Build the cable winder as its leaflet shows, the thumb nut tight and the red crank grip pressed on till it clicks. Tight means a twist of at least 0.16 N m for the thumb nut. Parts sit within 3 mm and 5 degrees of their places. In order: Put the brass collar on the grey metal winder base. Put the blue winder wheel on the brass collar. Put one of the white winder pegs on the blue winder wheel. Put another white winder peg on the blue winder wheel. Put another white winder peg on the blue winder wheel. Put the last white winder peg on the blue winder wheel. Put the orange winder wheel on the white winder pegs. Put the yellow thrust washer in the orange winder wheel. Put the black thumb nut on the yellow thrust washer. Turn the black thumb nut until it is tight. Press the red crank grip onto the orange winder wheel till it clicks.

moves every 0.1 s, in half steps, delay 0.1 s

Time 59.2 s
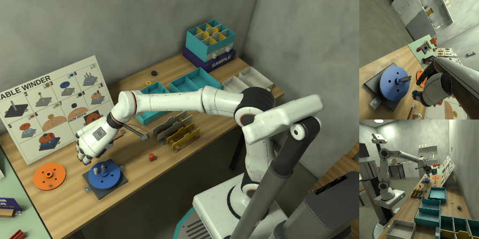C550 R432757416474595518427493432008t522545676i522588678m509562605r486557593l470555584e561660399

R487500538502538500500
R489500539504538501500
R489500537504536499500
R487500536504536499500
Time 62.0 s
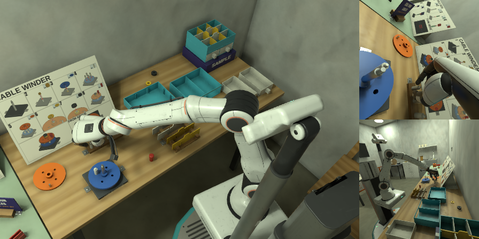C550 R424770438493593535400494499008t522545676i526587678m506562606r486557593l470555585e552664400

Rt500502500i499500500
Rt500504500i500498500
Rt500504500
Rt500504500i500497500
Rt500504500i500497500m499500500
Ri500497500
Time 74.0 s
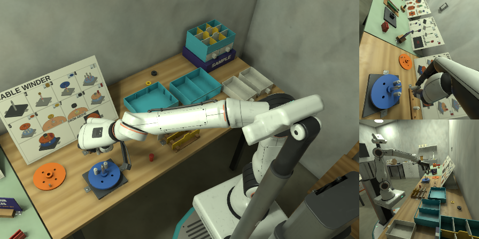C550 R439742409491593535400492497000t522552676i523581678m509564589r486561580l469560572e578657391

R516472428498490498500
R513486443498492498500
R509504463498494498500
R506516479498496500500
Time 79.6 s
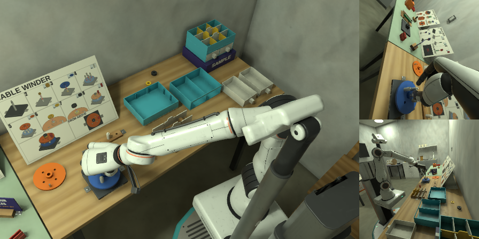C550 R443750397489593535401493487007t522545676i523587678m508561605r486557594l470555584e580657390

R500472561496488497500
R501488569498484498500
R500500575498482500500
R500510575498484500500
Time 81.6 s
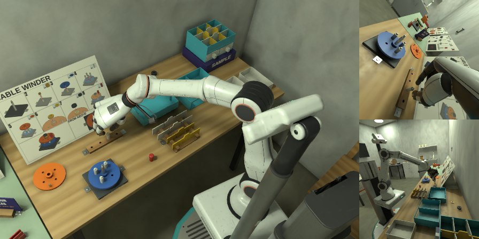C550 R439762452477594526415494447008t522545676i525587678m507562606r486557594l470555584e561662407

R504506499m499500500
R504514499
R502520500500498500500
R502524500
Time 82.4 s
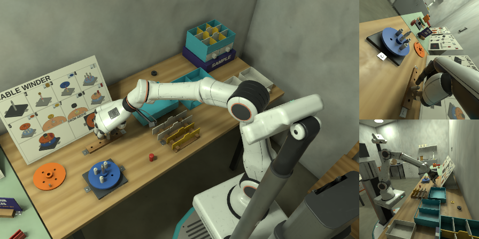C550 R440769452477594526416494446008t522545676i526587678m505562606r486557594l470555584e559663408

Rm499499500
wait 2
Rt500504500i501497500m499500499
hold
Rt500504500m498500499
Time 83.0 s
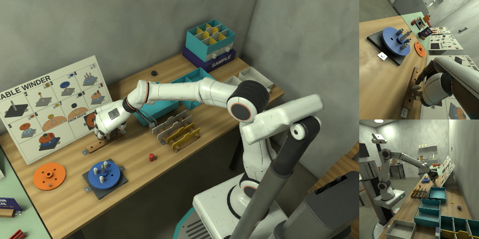C550 R440770452477594526416494446005t522547677i527585678m504562606r486557594l470555584e559663409

Rt500504500i501498500
Rt500504500i501498500
Rt500504500i501498500m499500500
Rt499500500i499502500m501500500
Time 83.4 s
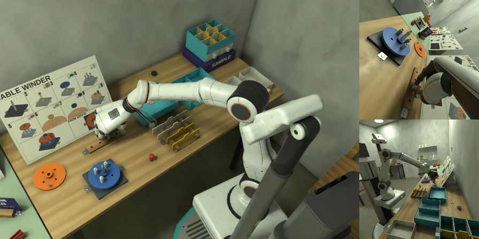C550 R440770452477594526416494446000t522552677i529583678m503562605r486557594l470555584e559663409

Rt500504499i498498499m502500499r500500499
Rt501507497i498493497m502499495r500500496l501501497
Rt501510497i498490497m502499495l501501496
Rm502500495r500500496
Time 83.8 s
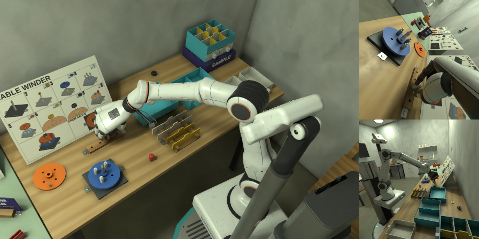C550 R440770452477594526416494446000t521553676i527583678m505562603r486557592l470556583e559663409

Rm502500495r500500496l501501496
R502496500t502510497i500491497m501500496r500500496
R502494500t502511497m501500496r500501496l500501497
R502488498i500490497m501500496r500501496l500501497
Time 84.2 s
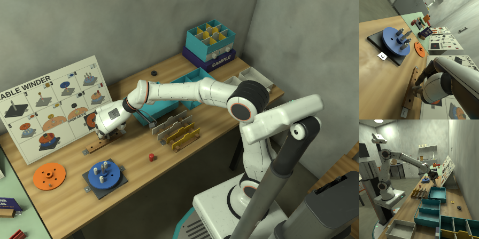C550 R440770452477594526416494446000t520553676i526582678m507561597r486557587l470557578e559663408

R503482494500498500500m501500496r499501496l500501497
R505472487500496500500t502511496i500489496m501501496r499501496l500501497
R507460475500492500500t502512496i500489496m501501497l500501497
R511450461500486500500m501502498r500502498l500501498
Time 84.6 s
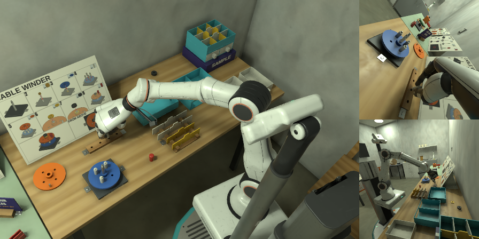C550 R440765450476594525417494444000t520553676i525582678m509562591r486558581l469559574e561661406

R515448446498480500500t502513496i500488496m500502498
R518450430498476498500t502514496m500501499r500502499
R522452419498474498500
R523456411498472500500i502487496
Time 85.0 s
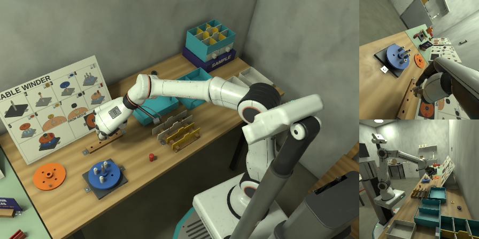C550 R442755439473594522425494434000t519553676i523582677m509564589r486560580l469559572e566660403

R524464407498470500500
R522470408498472498500
R521476414498474498500
R519484424498478500500t501513495r499501499
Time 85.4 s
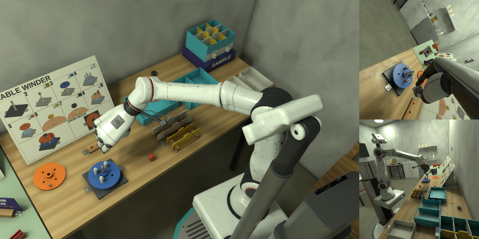C550 R448747417469594516442495419000t519554676i523582678m509564589r486560580l469559572e575657396

R516494438498482500500
R513508456498486500500
R507520475498490500500
R504528489
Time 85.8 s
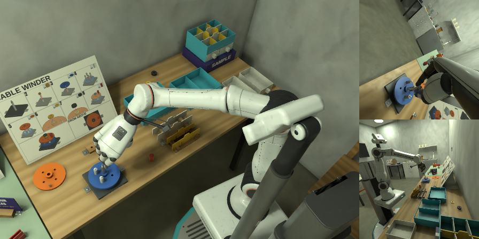C550 R451746405467593513452495412000t518554676i523582678m509564589r485561579l469559572e577657394

R503534494
R502536498
R502534500
R502528500
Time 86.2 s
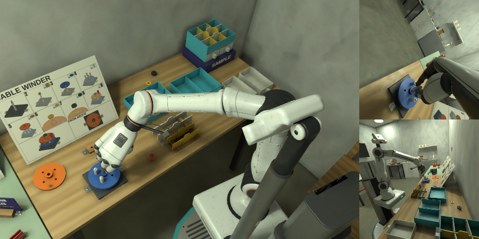C550 R451754404467594511454494411000t518554676i523582678m509564589r485561579l469559572e574657395

R502524500
R502518500
R502510500t502513496i503486495
R502504498
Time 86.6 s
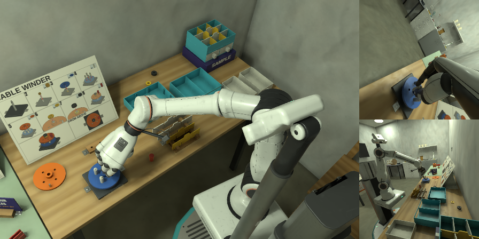C550 R451759404467594511454494412000t518554676i523582678m509564589r485561579l469559572e572658396

hold
hold
hold
R502500502495500503500
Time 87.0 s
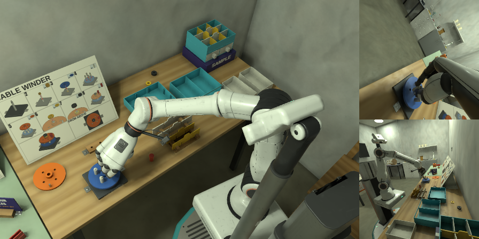C550 R451760403467594511454494412000t517554676i524581677m509564589r485561579l469559572e572658396

R506502503489500506500
R509506506485498505500
R509508506482498507500
R507510503485500505500
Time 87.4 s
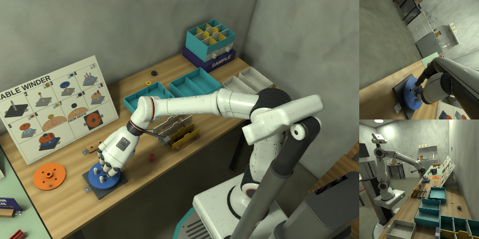C550 R452761404464593505455487412000t517554676i524581677m509564589r485561579l469559572e571658397

R504510503
R502508500
R502506500
R502506500
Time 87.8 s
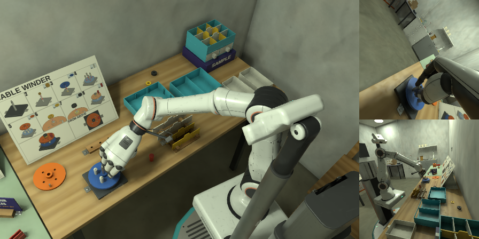C550 R452763404462593498455480413000t517554676i524581677m509564589r485561579l469559572e569658399

R502506500
R502506500
R502506500
R502506500
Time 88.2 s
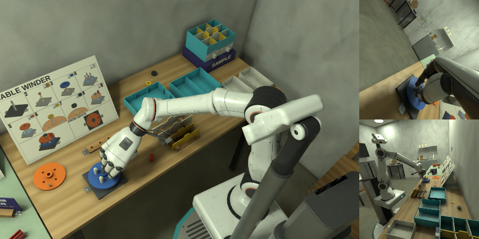C550 R452765404462593498455480413000t517554676i524581677m509564589r485561579l469559572e569659399

R502498500
hold
hold
hold
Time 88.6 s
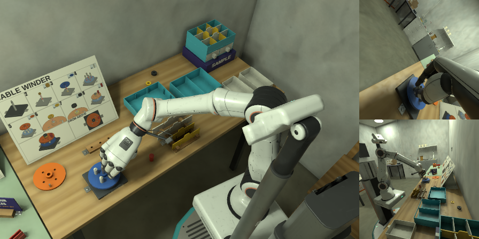C550 R452765404462593498455480413000t517554675i524581677m509564589r485561579l469559572e569659399

hold
hold
Rt502509498i501491497
Rt500502499i500497499
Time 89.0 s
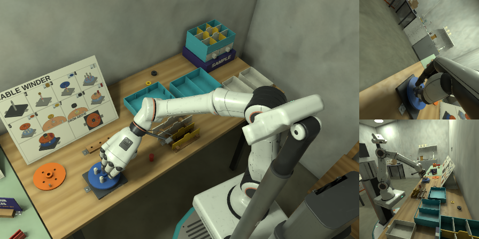C550 R452765404462593498455480413000t517554675i524581677m509564589r485561579l469559572e569659399

Rt500499500i500501500
Rt500499500i500502500
Rt501499500i500502500
Rt501498500i500502500
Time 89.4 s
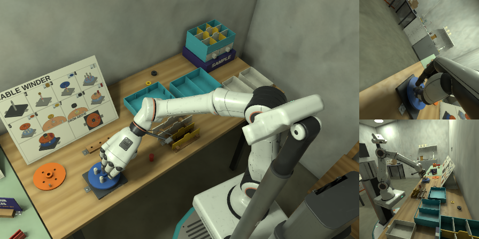C550 R452765404462593498455480413000t516552676i524583678m509564589r485561579l469559572e569659399

Rt500497500i499503500
Rt500496500m500499502r500499501l500499501
Rt502496500m500497505r500498506l501498505
Rt504497501i499501501m500496507r500498505l500498504
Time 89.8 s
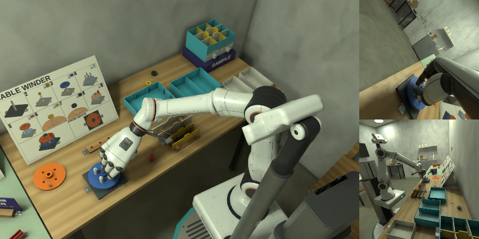C550 R452765404462593498455480413005t517548676i523586678m509563590r485560580l469559573e569659399

Rm500499509r500498509l501498507
R502494498i499501500l501499505
R502486498t501499500r500499506l500501504
R502474500t501500500m499500503l501500502
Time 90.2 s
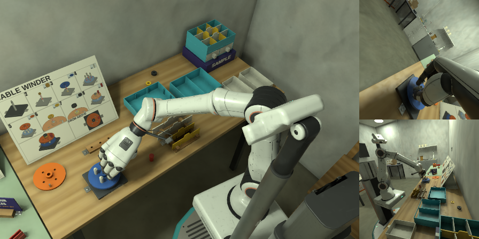C550 R452764404462593498455480413007t520546677i523587678m510561599r486557589l469556580e569659399

R502462502m499500503r500500503l501500502
R502452502m500500503
R502450500m500501503l500499502
R502460500
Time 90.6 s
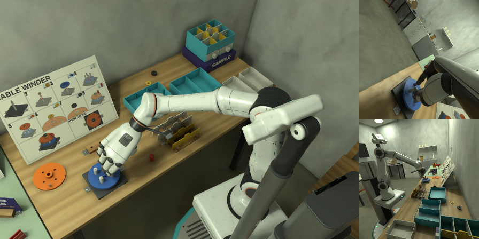C550 R452755404462592498455480413008t521546677i522588678m509561603r486557593l470556583e573658397

R500474500
R502488500m500500501
hold
hold
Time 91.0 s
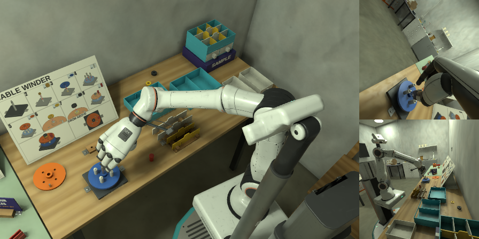C550 R452751404462593498455480413008t521546677i522588678m509562605r486557594l469555584e574657396

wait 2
Rt500499500i499500500
Rt500492502i498510503
Rt500473504i498531504
Rt500454501i498546500
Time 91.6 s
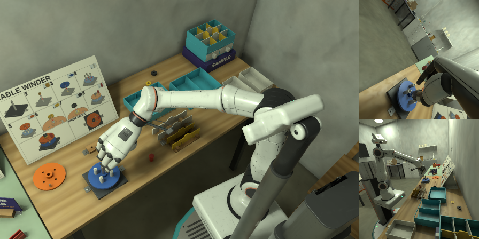C550 R452751404462593498455480413017t521540678i521595680m509562606r486557594l469555584e574657396

Rt501452497i500546495
Rt501467495i502528495
Ri502512497
hold
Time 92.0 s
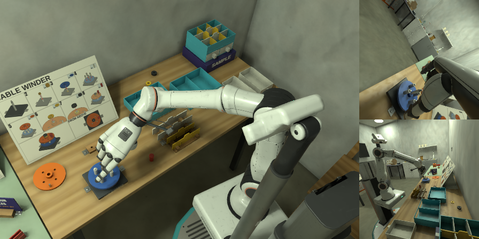C550 R452751404462593498455480413098t522485676i522648676m509562606r486557594l469555584e574657396

hold
R496494499500504500500t500502501i500497501
R490488500498508498500t500508501i500491501
R480482500496512497500t500512501i500488501
R467480500496518499500t500513501i500490500
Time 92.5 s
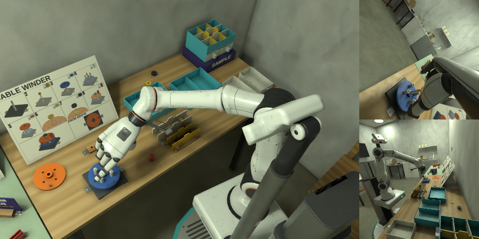C550 R450750404463593499451480415090t522489676i522640678m509562606r486557594l469555584e574657396

R453480499494526499500i500489500
R443480501494530501500i500487500
R435484502493532503500i500487500
R429490501493536503500t500501498i500487500
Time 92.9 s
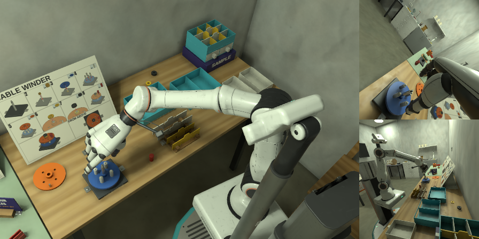C550 R439746404465594502435477427070t522501678i522624678m509562606r486557594l469555584e570658397

R427498500491536502500t500508499i500487493
R426502502491536506500t500511500i500488487
R430510503493536507500t499512500i501488480
R435516500491534502500t500512500i502490486
